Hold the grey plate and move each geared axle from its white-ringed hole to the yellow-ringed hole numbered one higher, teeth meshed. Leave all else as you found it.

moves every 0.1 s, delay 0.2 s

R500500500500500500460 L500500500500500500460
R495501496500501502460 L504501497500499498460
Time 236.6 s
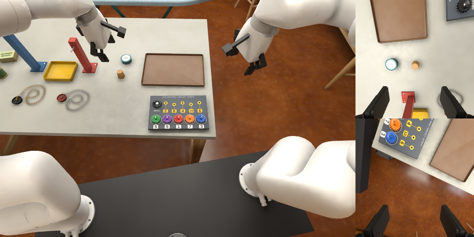C560 R558629382489599504460492591089e600554280 L432636406511599508489510401089e409556297

R486502491499504505460 L510501492501496495460
R474504483498507509460 L520503484501493491460
R464506477497509512463 L528504479501490487460
R458509472497510514500 L533506474501489485465
R456510471497511515500 L533506474502489484500
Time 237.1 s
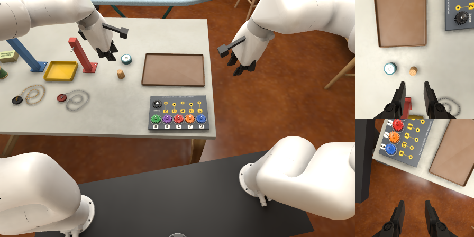C560 R548631377479598503469490595024e603556277 L440637401521597510498511401022e410554292

R457510472497511516500 L532507474502489484500
R457511472497511516500 L532509474502488483500
R457513472497511516500 L532509475502488484500
R457515471497511516500 L533510474502488484500
R457517473497511516500 L532512475501488484500
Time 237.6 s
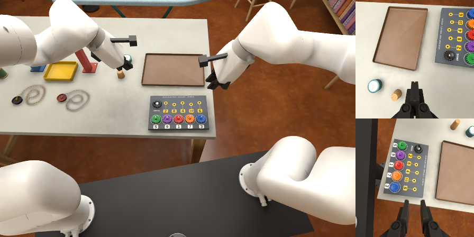C560 R527636363455589504490491599022e610560272 L456640388544587520522511403000e414550278

R458518473497512516500 L531514475501488483500
R460522474497512516500 L529518478502488483500
R462527476498511517500 L527524479502488484500
R472529482498510514500 L519525485502489486500
R484528489498508511500 L512523491501491489500
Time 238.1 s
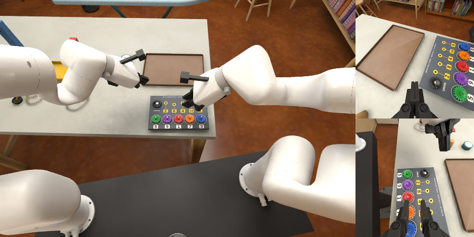C560 R506646350434575510511497599022e616562282 L471648376561572533543504410000e418549273

R493520495500506507500 L505516496501495493500
R499513498 L503509500500498497500
R499505498
hold
R500500500500500500500
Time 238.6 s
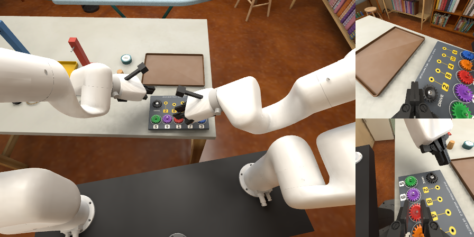C561 R501655347428568515520500598022e618564306 L474656374566565539551500414000e417550277

hold
hold
R500507503 L500506502
R500514506 L500513504
R500517505 L500521504
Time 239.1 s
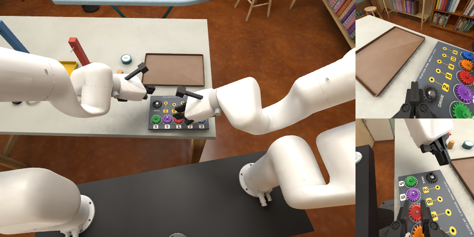C560 R501655347428568515520500598022e618564308 L474656374566565539551500414000e417550279

R500515502 L500522502
R500512499 L500519500
R500508500 L499511500
L501504500
hold
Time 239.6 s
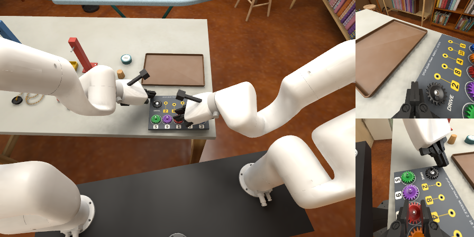C560 R501662348428568514520500598022e617568320 L474665375566565539551500414000e416552287

hold
R500500500500500500478
hold
hold
hold
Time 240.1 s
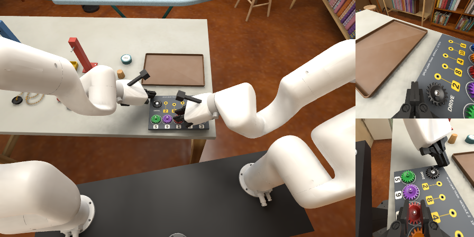C560 R501662348428568515520500598011e616568321 L474665375566565539551500414000e416552288

hold
R500496500
R500491500
R500484500
R500481502
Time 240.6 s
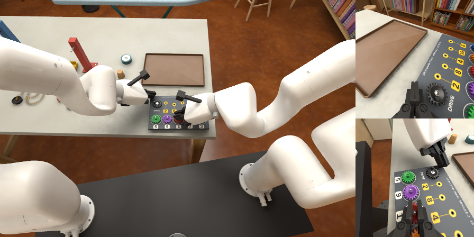C560 R501661348428568515520500598009e617567318 L474665375566565539551500414000e416552288

R496484507500499500500
R491489514500497500500
R484494523500494500500
R479497531499493500500
R477501536499492500500
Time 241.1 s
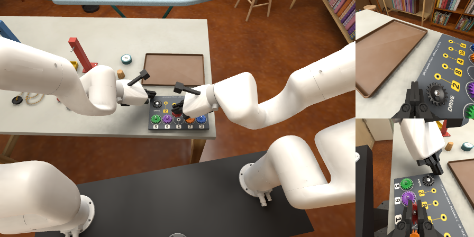C560 R498654353428568512516499599009e615563312 L474665375566564539551500414000e416552288

R478505534500492500500
R484510526501494500500
R489513518501496500500
R495510508
R498505503
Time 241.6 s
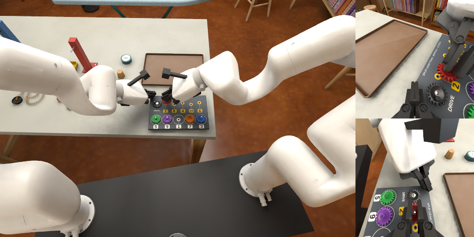C560 R489657367427568503504500600009e606565327 L474665375566564539551500414000e416552288

R500502499
hold
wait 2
R500501500
R500501500500499500500
R500502500
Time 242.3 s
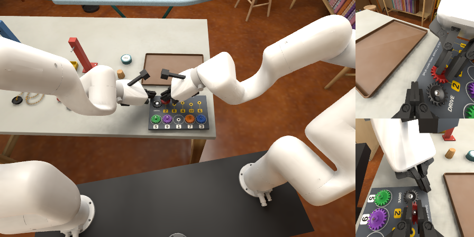C560 R488659368427568503504500600009e605565329 L474665375566564539551500414000e416552288

R500502500
R499504499
R500504499
R500503500
hold
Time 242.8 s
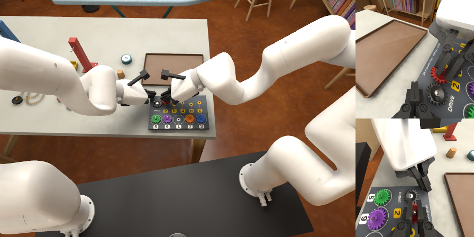C560 R488660368427568502503500600009e605566331 L474665375566564539551500414000e416552288

hold
hold
R500503500
R500506500
R500506500
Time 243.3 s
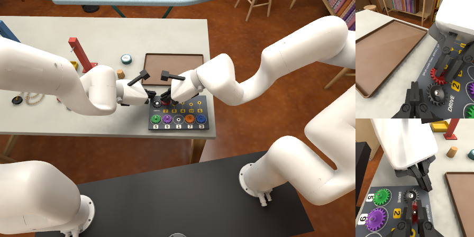C560 R488661368427568503503500600009e605567331 L474665375566564539551500414000e416552288

R500504500500500500513
hold
hold
hold
R500498500
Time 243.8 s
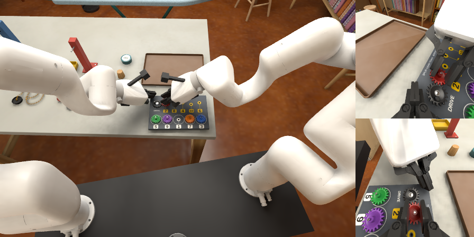C560 R488663368426568502503500600022e605568333 L474665375566564539551500414000e416552288

R500489500
R501480499
R508481494
R517488487
R529494478499499499500
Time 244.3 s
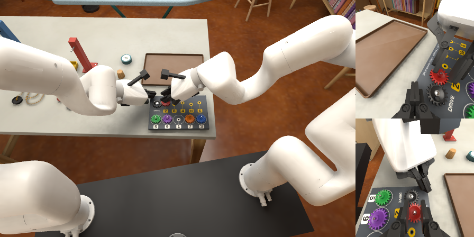C560 R489657367427568503503499600022e607564326 L474665375566564539551500414000e416552288

R536496470
R541500466
R540503467500498500500
R533506474
R524508480
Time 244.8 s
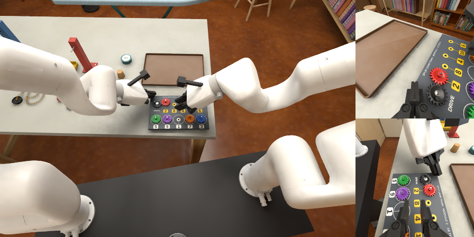C560 R506655353427569502502499600022e621565301 L474665375566564539551500414000e416552288

R512507489499499500500
R504504496
hold
R500501500
hold
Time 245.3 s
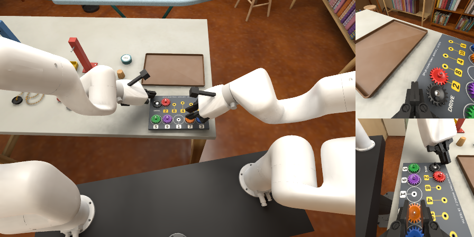C560 R513658348427569501501500600022e625568292 L474665375566564539551500414000e416552288

hold
R500500500
R500504500
R500511500
R500514499
R500510499
R500505500
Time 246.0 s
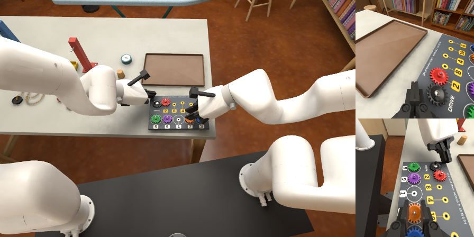C560 R512661348427569500501500600022e625568296 L474665375566564539551500414000e416552288

hold
hold
hold
R501500500500500500478
hold
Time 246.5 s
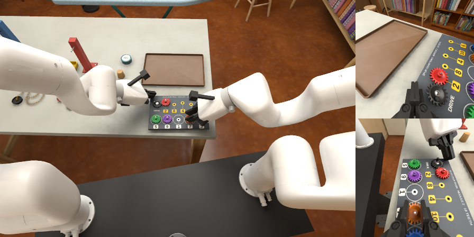C560 R512663348427569501501500600022e625568298 L474665375566564539551500414000e416552288

R500500500
hold
R499498500
R499494500
R499487500
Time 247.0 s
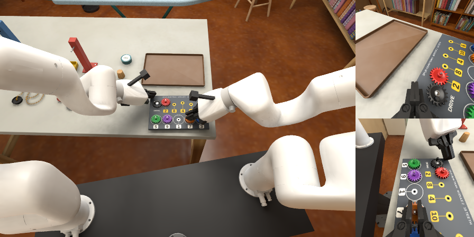C560 R513663348427569501501500600009e625568298 L474665375566564539551500414000e416552288

R500482500
R498482504
R493487509500501500500
R485492518500502500500
R478496525500503500500
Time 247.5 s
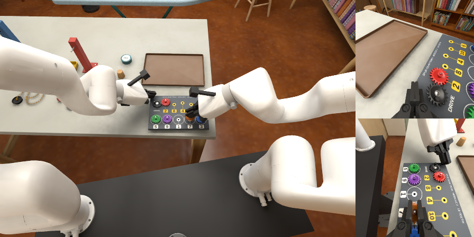C560 R512656349427569501501500600009e624567291 L474665375566564539551500414000e416552288

R474499531500504500500
R472503532500504500500
R476508527501503500500
R483511520501503500500
R491512511
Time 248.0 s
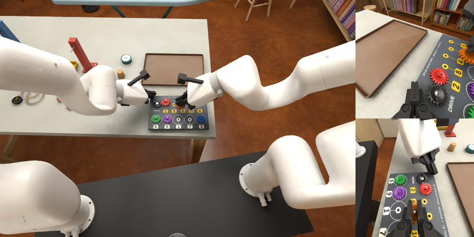C560 R500655362427569504506501600009e614563314 L474665375566564539551500414000e416552288

R497508505
hold
hold
R500501499
hold
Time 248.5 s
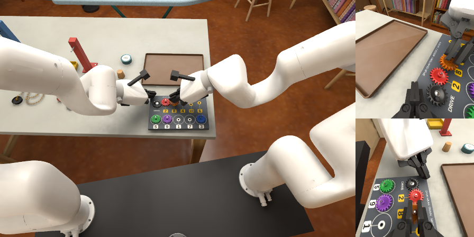C560 R497659366428569506508500600009e611564321 L474665375566564539551500414000e416552288

hold
R501501500500500502500
R501502500500501503500
R501503500500501503500
R500502499
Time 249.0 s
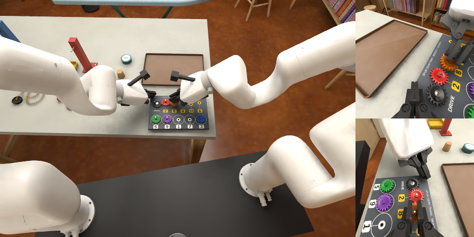C560 R497659366427568506508500600009e613566323 L474665375566564539551500414000e416552288

R500503500
R500504500
hold
hold
hold
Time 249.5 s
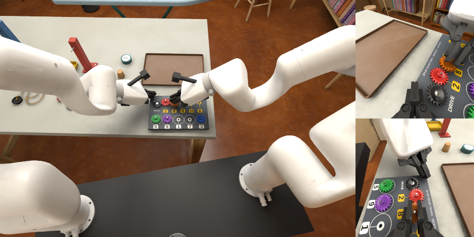C560 R497661366425566507509500600009e614568325 L474665375566564539551500414000e416552288

R500503500
R500506500
R500506500
R500504500500500500513
hold
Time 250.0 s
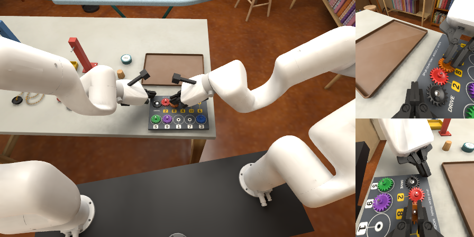C560 R497662366425566507509500600009e614569327 L474665375566564539551500414000e416552288

hold
hold
R501499500
R501490500
R501480499
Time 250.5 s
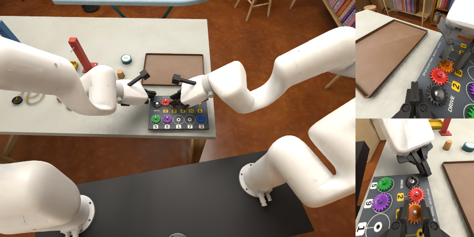C560 R497663366425566507509500600022e614569327 L474665375566564539551500414000e416552288

R507480495
R518488488500499499500
R531494479
R539496473500499498500e522500430
R544500470499499498500e518505418
